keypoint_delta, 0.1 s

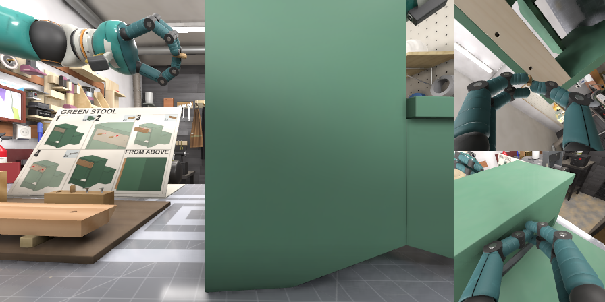R 169 -164 324, -68 47 56, 64 0 77, 0, tips 0 -2 142, 12 2 146, -12 1 146. L -85 -180 351, 100 7 3, -6 68 73, 0, tips 0 10 130, 12 -9 131, -12 -6 130. Base. Head 25 0. Camera 1080, 0 0 100, 100 0 0

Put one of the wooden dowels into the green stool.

R494500501500500499500500499t500497502i500497499m500498500 L510506498500487506499486507t500499498i500503498m500500500 B500500500 E500500
